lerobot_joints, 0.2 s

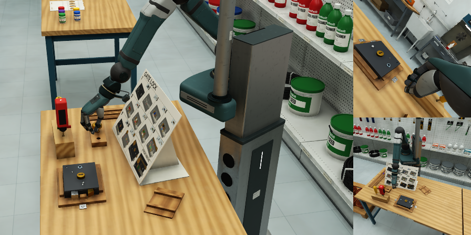R joints -71 36 113 -6 0, 232 532 141, 1 0 -100, 33 94 1, 0, tips 15 38 125, 24 53 126, 6 54 125. Torso joints 695. Base. Camera -1122 1404 1080, 63 -61 -48, -68 -73 3
{"j1.pos": -70.6, "j2.pos": 35.7, "j3.pos": 113.1, "j4.pos": -6.1, "j5.pos": -0.3, "grip.pos": 0, "thumb_x.pos": 14.8, "thumb_y.pos": 38.4, "thumb_z.pos": 124.6, "index_x.pos": 24.1, "index_y.pos": 52.8, "index_z.pos": 125.6, "middle_x.pos": 6.1, "middle_y.pos": 53.9, "middle_z.pos": 125.4, "t1.pos": 695.3, "forward.pos": 0.0, "left.pos": 0.0, "turn_left.pos": 0.0}

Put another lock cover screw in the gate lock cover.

{"j1.pos": -72.6, "j2.pos": 44.5, "j3.pos": 100.1, "j4.pos": -2.4, "j5.pos": -0.1, "grip.pos": 0, "thumb_x.pos": 15.7, "thumb_y.pos": 41.8, "thumb_z.pos": 123.8, "index_x.pos": 23.4, "index_y.pos": 50.6, "index_z.pos": 124.7, "middle_x.pos": 6.1, "middle_y.pos": 52.5, "middle_z.pos": 124.6, "t1.pos": 695.3, "forward.pos": -0.1, "left.pos": 0.0, "turn_left.pos": 0.0}
